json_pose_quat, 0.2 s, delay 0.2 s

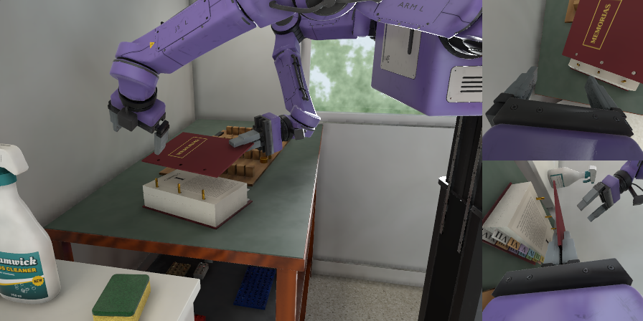R 482 -55 149, 86 49 -17, 11 16 98, 8. L 688 52 208, 21 -62 -76, -87 24 -44, 94. Base. Camera 464 862 436, 1 -94 -34, -100 0 -1
{"right": {"position": [0.482, -0.055, 0.149], "rotation": [0.347, 0.356, 0.677, 0.543], "gripper": 0.008}, "left": {"position": [0.688, 0.052, 0.208], "rotation": [0.086, 0.516, -0.783, 0.337], "gripper": 0.094}, "base": [0.000, 0.000, 0.000]}

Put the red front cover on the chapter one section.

{"right": {"position": [0.482, -0.051, 0.144], "rotation": [0.349, 0.350, 0.672, 0.552], "gripper": 0.000}, "left": {"position": [0.688, 0.052, 0.209]}}
